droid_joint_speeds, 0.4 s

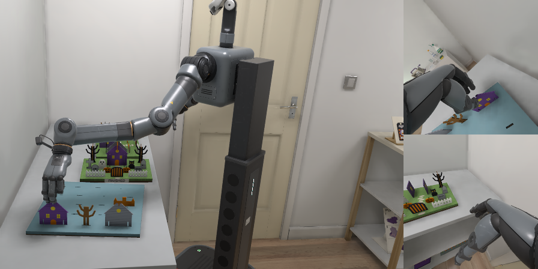R joints 26 71 -59 114 -135 27 -108, 431 -110 78, -10 52 -85, 99 2 -10, 96, tips 17 -13 122, 29 106 123, 6 107 125, -18 107 121. L joints -7 49 37 56 4 -77 80, 172 862 118, -2 3 -100, 57 -82 -3, 22, tips 17 -28 124, 25 -66 125, 6 -66 125, -13 -40 67. Torso joints 809. Base. Camera -811 1639 764, 47 -82 -32, -85 -52 9

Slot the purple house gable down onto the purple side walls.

[0.00, 0.00, 0.00, 0.00, 0.00, 0.00, 0.00, 0.00, 0.000, 0.000, 0.000, 0.000, 0.000, 0.000, 0.000, 0.000, 0.000, 0.000, 0.000, 0.000, 0.03, -0.03, -0.05, -0.08, -0.04, 0.09, 0.06, 0.89, 0.000, -0.015, 0.000, 0.000, 0.013, 0.000, 0.000, 0.013, 0.000, 0.000, 0.000, 0.000, 0.000, 0.000, 0.000, 0.000]
